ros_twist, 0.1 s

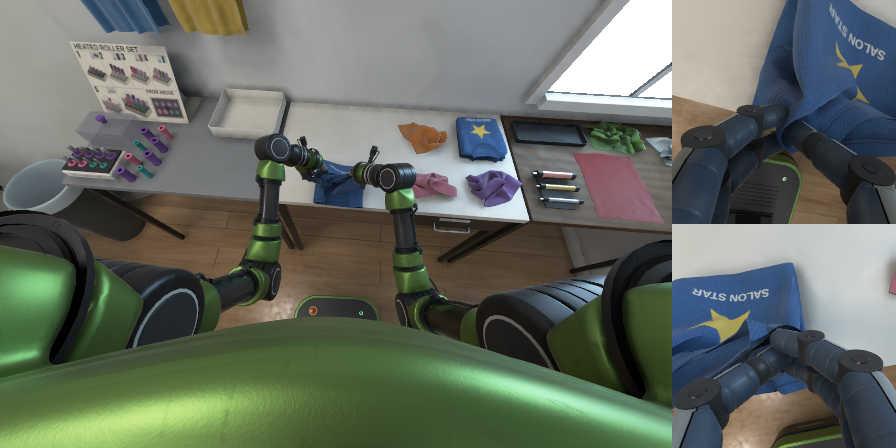R 575 -67 941, 54 0 -84, -16 -98 -10, 0, tips 0 -4 143, 12 -1 144, -12 6 148. L 573 99 938, 26 -9 -96, 17 -98 14, 0, tips 0 8 146, 12 -5 147, -12 -4 148. Base. Head 3 66. Camera 93 3 1600, 41 2 -91, 5 -100 0

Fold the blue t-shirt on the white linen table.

right_twist: {linear: {x: 0.015, y: -0.001, z: 0.036}, angular: {x: 0.01, y: 0.26, z: -0.05}}
right_gripper: {position: 0.000}
right_thumb: {thumb_x: 0.000, thumb_y: 0.000, thumb_z: 0.000}
right_index: {index_x: 0.000, index_y: 0.000, index_z: 0.000}
right_middle: {middle_x: 0.000, middle_y: 0.000, middle_z: 0.000}
left_twist: {linear: {x: 0.011, y: 0.003, z: 0.039}, angular: {x: 0.09, y: -0.11, z: 0.03}}
left_gripper: {position: 0.000}
left_thumb: {thumb_x: 0.000, thumb_y: 0.000, thumb_z: 0.000}
left_index: {index_x: 0.000, index_y: 0.000, index_z: 0.000}
left_middle: {middle_x: 0.000, middle_y: 0.000, middle_z: 0.000}
cmd_vel: {linear: {x: 0.000, y: 0.000}, angular: {z: 0.00}}
head: {pan: 0.00, tilt: 0.00}
